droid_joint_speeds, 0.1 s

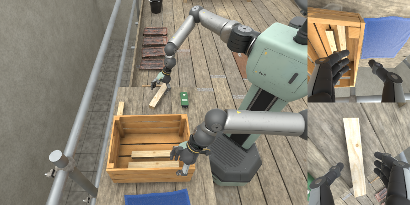R joints 92 109 -117 118 -52 -21 165, 326 -560 76, 26 -12 -96, 28 -94 20, 76, tips 0 -48 145, 23 46 146, 0 46 146, -23 46 146. L joints 99 -3 -101 54 -68 4 18, 695 -80 244, 30 -15 -94, 66 75 9, 48, tips 0 34 145, 23 -32 147, 0 -32 147, -23 -32 147. Torso joints 728. Camera 963 72 1039, -42 -47 -78, -72 69 -2

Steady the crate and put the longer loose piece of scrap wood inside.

[-0.07, -0.07, -0.18, -0.09, 0.27, -0.03, -0.08, 0.40, 0.000, 0.000, 0.000, 0.000, 0.000, 0.000, 0.000, 0.000, 0.000, 0.000, 0.000, 0.000, -0.10, -0.03, -0.04, -0.04, 0.08, -0.05, -0.01, 0.68, 0.000, -0.030, 0.000, 0.000, 0.020, 0.000, 0.000, 0.020, 0.000, 0.000, 0.020, 0.000, -0.001]
